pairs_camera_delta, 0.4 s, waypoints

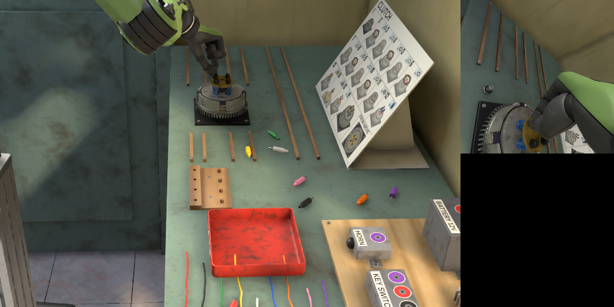R -42 -211 1674, 31 88 36, 50 -47 72, 0, tips 18 41 122, 17 52 123, 6 45 63, -10 43 56. Base. Camera 814, 3 -85 -53

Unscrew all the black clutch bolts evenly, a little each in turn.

position x=+5 y=+0 z=-3 rotation rx=+1.8 ry=+6.4 rz=+6.8 grip=+4 thumb thumb_x=-3 thumb_y=-9 thumb_z=+3 index index_x=-2 index_y=+9 index_z=+2 middle middle_x=+0 middle_y=-2 middle_z=+9 ring ring_x=+0 ring_y=-1 ring_z=+8 | base forward=+0 left=+0 turn_left=+0.0
